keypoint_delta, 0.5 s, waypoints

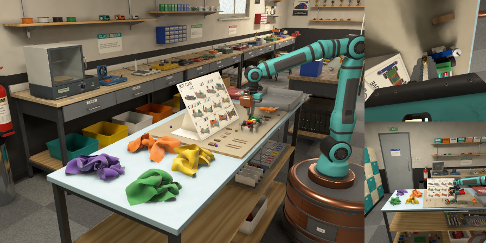R 385 553 1696, 0 100 0, 85 0 -53, 12. Base. Camera 618, 0 33 94, 100 0 0

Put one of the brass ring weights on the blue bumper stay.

R500503501487500508512500492
